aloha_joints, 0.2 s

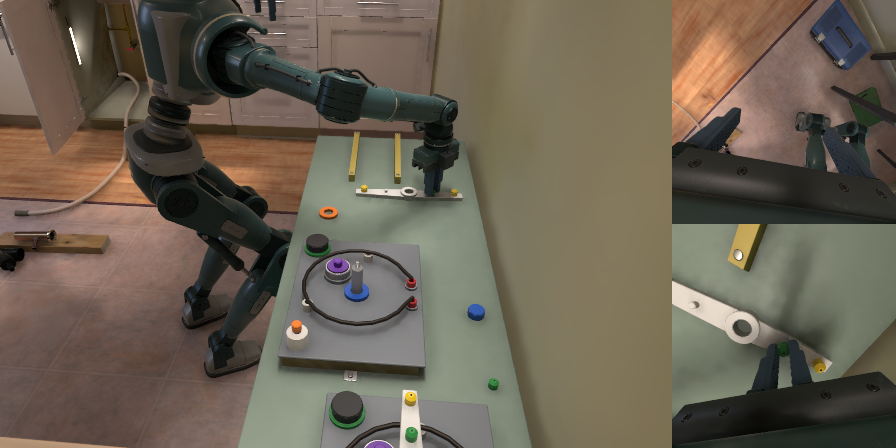R joints 94 76 -114 88 -89 69 94, 425 -489 28, 2 0 -100, 99 13 2, 15. L joints -18 113 25 107 113 -89 25, 386 403 250, 0 0 -100, 0 -100 0, 110. Torso joints 284. Base. Camera -341 -1345 741, 40 70 -59, 87 -50 0
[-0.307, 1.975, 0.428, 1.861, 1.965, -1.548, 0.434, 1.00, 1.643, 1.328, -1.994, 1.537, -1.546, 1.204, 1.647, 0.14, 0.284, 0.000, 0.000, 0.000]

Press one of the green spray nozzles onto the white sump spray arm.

[-0.318, 1.988, 0.434, 1.856, 1.972, -1.544, 0.435, 1.00, 1.605, 1.309, -2.007, 1.512, -1.536, 1.164, 1.638, 0.00, 0.283, 0.000, 0.000, 0.000]
